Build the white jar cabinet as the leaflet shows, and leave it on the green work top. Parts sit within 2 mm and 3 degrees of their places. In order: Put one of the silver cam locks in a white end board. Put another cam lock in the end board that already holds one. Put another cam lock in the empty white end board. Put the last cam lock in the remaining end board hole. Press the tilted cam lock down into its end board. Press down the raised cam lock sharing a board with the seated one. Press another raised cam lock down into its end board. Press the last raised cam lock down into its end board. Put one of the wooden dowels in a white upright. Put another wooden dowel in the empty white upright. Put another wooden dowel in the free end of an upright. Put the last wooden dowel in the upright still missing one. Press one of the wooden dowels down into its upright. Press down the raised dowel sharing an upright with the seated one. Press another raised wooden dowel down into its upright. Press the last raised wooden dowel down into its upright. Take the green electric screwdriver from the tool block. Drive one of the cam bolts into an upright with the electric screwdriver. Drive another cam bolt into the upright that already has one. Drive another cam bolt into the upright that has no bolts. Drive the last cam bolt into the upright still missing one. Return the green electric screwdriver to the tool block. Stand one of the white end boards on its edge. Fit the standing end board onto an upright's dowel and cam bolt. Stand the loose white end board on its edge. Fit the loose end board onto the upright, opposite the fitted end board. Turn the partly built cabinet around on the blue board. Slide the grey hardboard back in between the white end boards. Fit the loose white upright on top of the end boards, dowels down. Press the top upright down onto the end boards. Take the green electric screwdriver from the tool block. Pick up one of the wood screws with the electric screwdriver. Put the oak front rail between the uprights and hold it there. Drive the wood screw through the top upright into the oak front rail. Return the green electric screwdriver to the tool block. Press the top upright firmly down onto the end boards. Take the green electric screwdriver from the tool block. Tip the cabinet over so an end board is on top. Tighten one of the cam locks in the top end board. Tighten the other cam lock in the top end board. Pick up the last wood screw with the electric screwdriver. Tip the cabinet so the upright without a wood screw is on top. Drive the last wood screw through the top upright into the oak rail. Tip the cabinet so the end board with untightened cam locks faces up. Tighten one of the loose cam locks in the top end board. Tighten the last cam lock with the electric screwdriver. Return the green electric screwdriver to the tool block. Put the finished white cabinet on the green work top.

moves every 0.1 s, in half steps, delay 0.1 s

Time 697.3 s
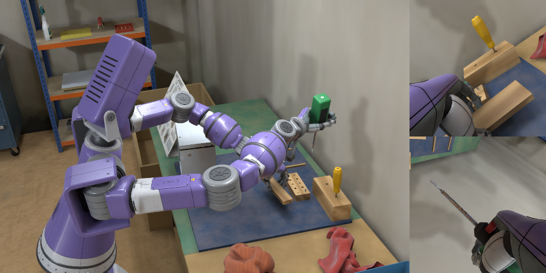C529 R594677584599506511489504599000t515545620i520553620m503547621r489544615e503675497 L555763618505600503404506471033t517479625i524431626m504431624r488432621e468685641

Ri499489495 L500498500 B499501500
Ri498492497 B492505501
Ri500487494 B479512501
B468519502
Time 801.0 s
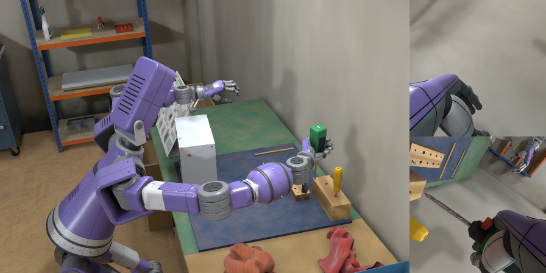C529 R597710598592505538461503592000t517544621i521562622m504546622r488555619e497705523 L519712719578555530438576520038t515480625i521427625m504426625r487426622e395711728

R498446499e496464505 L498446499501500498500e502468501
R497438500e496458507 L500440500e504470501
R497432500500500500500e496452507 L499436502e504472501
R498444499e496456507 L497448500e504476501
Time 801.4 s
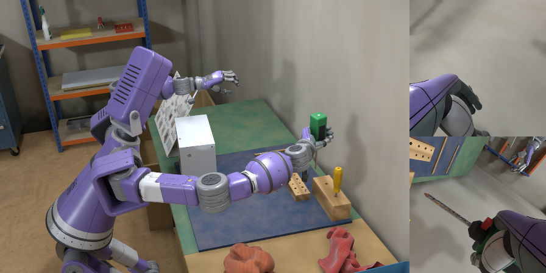C529 R597699598592504538461503592000t517544621i521562622m504547623r488555619e497698524 L519702718578554531439577520038t515480625i521427625m504426625r487426622e395704728

R498456499e496462507 L498456499e503478500
R500458500500500500500e495464509 L498458499498500499500e503478500
R499460502t501535478e495464509 L500462500e501478498
R497460500e494464510 L499462502e504478498
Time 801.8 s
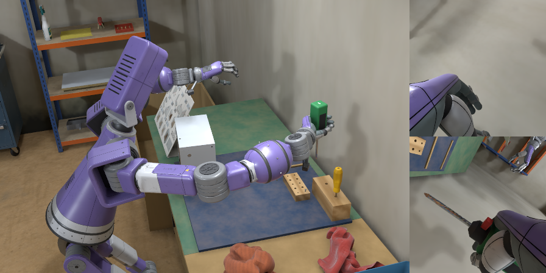C529 R596688598592503538462503592000t517544621i521562622m504547623r488555619e496690525 L519691718578554530439577520038t515480625i521427625m504426625r487426622e395699728

R498452499e494460513 L499456502501500498500e504476498
R498456499e494460516 L498456499e505480497
R499458502e493460520 L498456499e507480495
R500456500e491460524 L500460500e505480494
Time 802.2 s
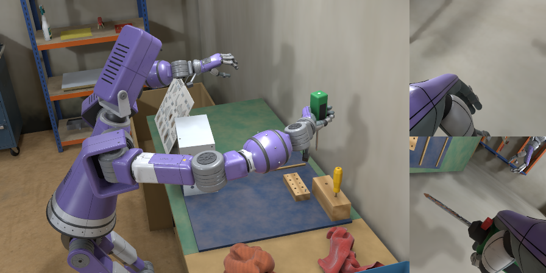C529 R596678598592503539461503592000t516544621i521562622m504547623r488555619e495682528 L519681718579553531440577520038t515480625i521427625m504426625r487426622e396695728

R502464501e490464531 L500466500e506482492
R502478501e490470536 L503476500499500502500e508486491
R503494503497500503500e491478542 L504488501499500504500e506492490
R504510501499500504500e496494530 L504506501
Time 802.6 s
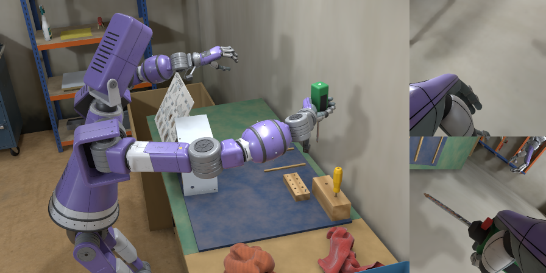C529 R596672598592503539461503592000t516544621i521562622m504547623r488555619e493675534 L519675718579554530440577520038t515480625i521427625m504426625r487426622e397691726

R504516501
L500504500
hold
hold
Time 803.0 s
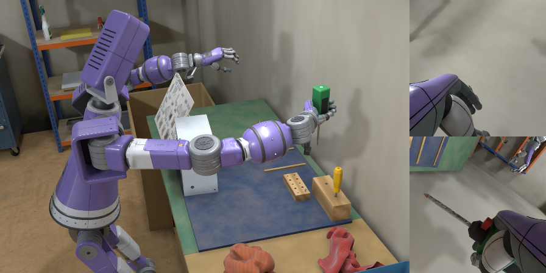C529 R597674598592505539461503592000t516544621i521562622m504547623r488555619e493675538 L520676719578555530438576520038t515480625i521427625m504426625r487426622e398691726

R497494500499500502500
Rt501535479r500499499 B493502500
B482505500
R493494499 B468509500
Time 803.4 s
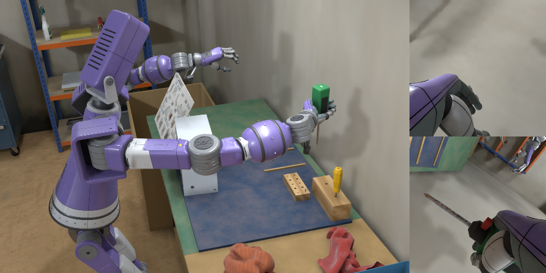C529 R596675598592506538461503592000t516544621i521562622m504547623r488555619e492674538 L519676719577556530438576520038t515480625i521427625m504426625r487426622e397691726

Rm501487493r500498499 B455512500
B445514499
B440516499
B438517499
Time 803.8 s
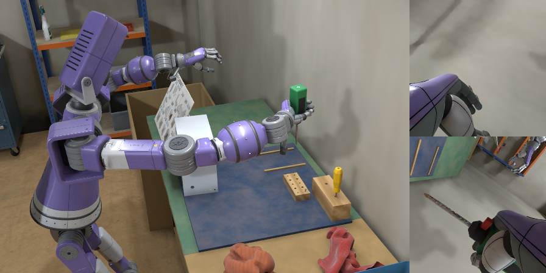C529 R576674599592505538461503592000t516544621i521562622m504547622r488553618e474674539 L498676719578555530438576520038t515480625i521427625m504426625r487426622e380691726

B440516500
B442515500
B451513500
B460511500
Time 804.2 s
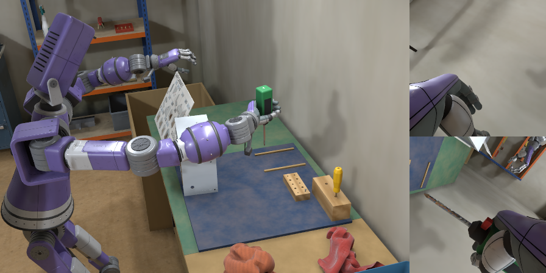C529 R549673600592505538461503592000t516544621i521562622m504547622r488553618e448674540 L472675721578555530438576520038t515480625i521427625m504426625r487426622e354691728

B473507500
B486504500
hold
hold
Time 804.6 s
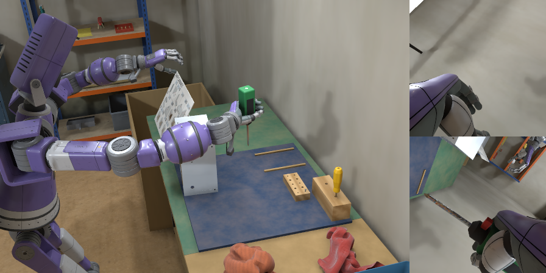C529 R538673600592505538462503592000t516544621i521562622m504547622r488553618e434674540 L461675721578555530439576520038t515480625i521427625m504426625r487426622e340691728

hold
Rt500535479r500500501
hold
Rr500501501
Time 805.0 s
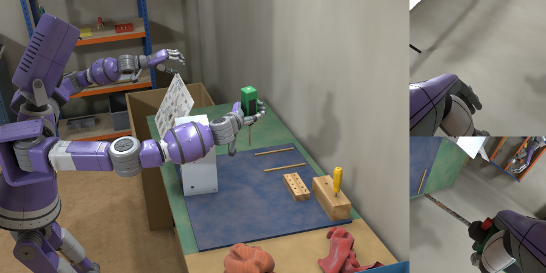C529 R540674600592505538462503592000t516544621i521562622m504547622r488553618e435674540 L462676721578555530438576520038t515480625i521427625m504426625r487426622e341691728

Rr500504501
hold
Rr500501500
Rr501494498
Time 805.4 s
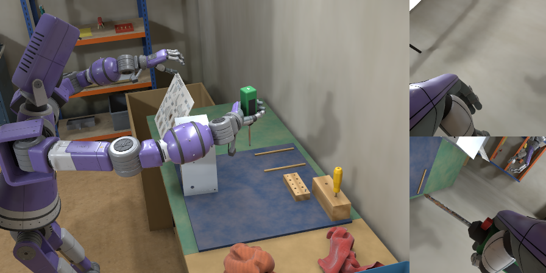C529 R539674600592505538461503592000t516544621i521562622m504547622r488557619e435674540 L462676721578555530438576520038t515480625i521427625m504426625r487426622e340691728

hold
Rt500534479r500496499 L500500500e495484503
Rr499504501 Le491470505
Rr499506502 Le491466505
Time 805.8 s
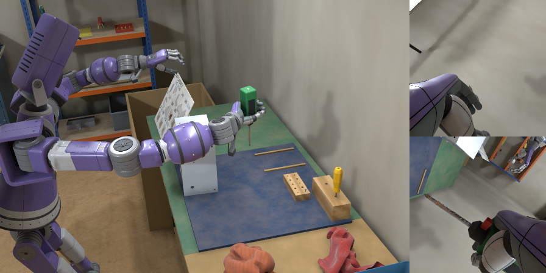C529 R539674600592505538462503592000t516544621i521562622m504547622r489552618e434674540 L462676721578555530438576520038t515480625i521427625m504426625r487426622e340690729

Le492470504
Rr501496498 Le495476503
Le496478502
R500500500
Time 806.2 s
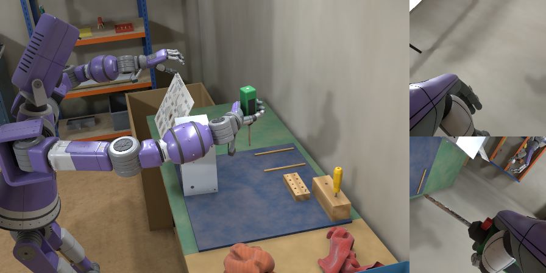C529 R539674600592505538461503592000t515544621i521562622m504547622r488555619e434674540 L462676721578555530438576520038t515480625i521427625m504426625r487426622e339684729

Le497482500
Rt501534480r500500501
hold
hold
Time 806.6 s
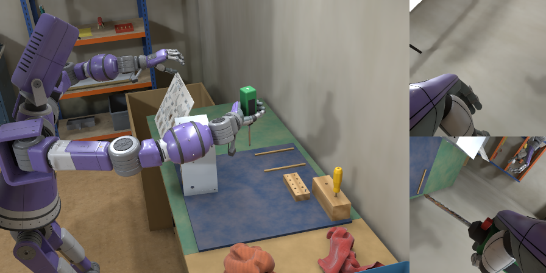C529 R539674600592505538461503592000t515543621i521562622m504547622r489553618e434674541 L462676721578555530438576520038t515480625i521427625m504426625r487426622e338681730

Rr499502501
hold
R493498502499498502500 L498508490504502498500
R479496506499492502500 L496524468513506497500
R463494513497488500500 L491542443521510497500
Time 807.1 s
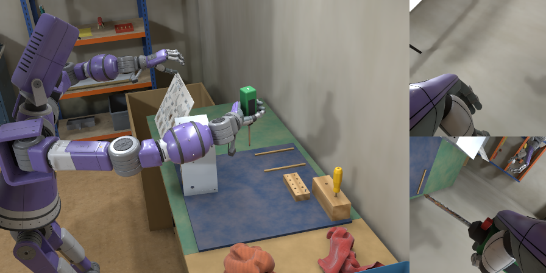C529 R539674601592505539461503592000t515543621i521562622m504547622r488555619e434674540 L462676720578554530439576521038t515480625i521427625m504426625r487426622e338681730

R451494519496482502500 L487558422529514496500
R451496519496482502500 L485566412535516495500
R457496517497484503500 L486570408536516494500
R473496511499490502500 L488570409536516494500
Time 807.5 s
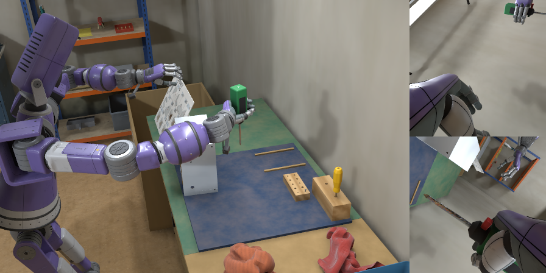C529 R530673604587506548451505587000t515544621i521562622m504547622r488555619e433674534 L460687706582546533444572541038t515480625i521427625m504426625r487426622e337684729

R488496505499494502500 L488570409536518494500
Rr501499499 L488568409536518494500e522540492
L486568410536516494500e526542491
L488570409536518494500
